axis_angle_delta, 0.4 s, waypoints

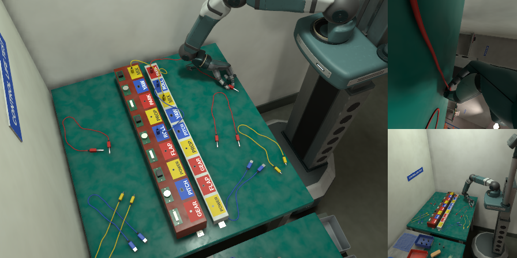R 336 -166 12, -16 79 -59, -98 -20 0, 3, tips 15 34 125, 15 60 126, 6 43 74. Base. Camera 879 729 1226, -21 -51 -83, -92 38 0

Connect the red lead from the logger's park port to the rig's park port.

position: 0.0 0.0 0.2; gripper: 0.0; thumb: 0.1 1.1 -0.3; index: 0.2 -1.1 -0.3; middle: 0.0 0.0 -0.5
base: 0.0 0.0 0.0
